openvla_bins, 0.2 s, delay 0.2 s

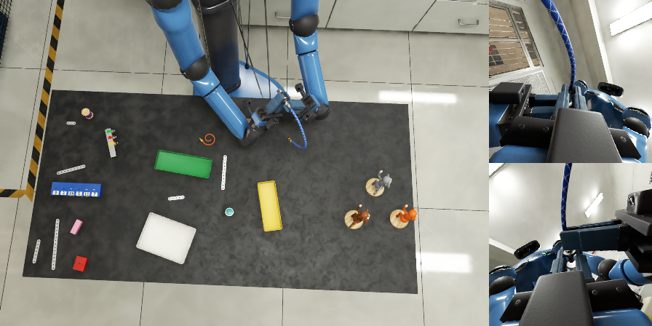R 126 -216 1279, 50 -54 -68, 72 -17 67, 21. L 149 -185 1272, -59 5 -81, 65 -57 -51, 11. Base. Camera 1516, 0 -22 -98

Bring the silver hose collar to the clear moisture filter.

128 128 128 128 128 128 0 128 128 128 128 128 128 68 128 128 128
